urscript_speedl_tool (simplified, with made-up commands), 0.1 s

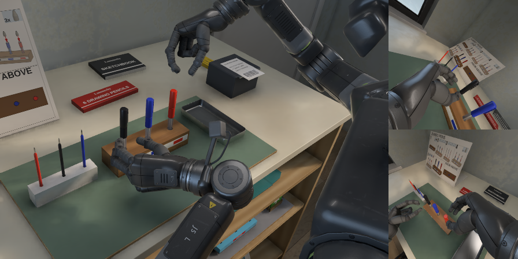R 23 376 719, -11 84 -54, -92 12 38, 22, tips 15 28 124, 24 65 125, 6 66 125, -10 40 66, -21 39 60. L -68 473 563, -50 20 84, 86 0 51, 25, tips 15 -27 124, 24 -67 125, 7 -67 125, -10 -40 66, -21 -39 60. Base. Camera 1376, 7 60 80, 99 -12 0

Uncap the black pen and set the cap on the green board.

right: speedl(in_tool([0.201, 0.054, 0.055, 0.18, -0.16, -0.14]), a=5)
right: rq_move(196)
right: set_thumb([0.000, 0.000, 0.000])
right: set_index([0.000, 0.000, 0.000])
right: set_middle([0.000, 0.000, 0.000])
right: set_ring([0.000, 0.000, 0.000])
right: set_little([0.000, 0.000, 0.000])
left: speedl(in_tool([0.000, 0.000, 0.000, 0.00, 0.00, 0.00]), a=5)
left: rq_move(188)
left: set_thumb([0.000, 0.000, 0.000])
left: set_index([0.000, 0.000, 0.000])
left: set_middle([0.000, 0.000, 0.000])
left: set_ring([0.000, 0.000, 0.000])
left: set_little([0.000, 0.000, 0.000])
set_base([0.000, 0.000, 0.00])
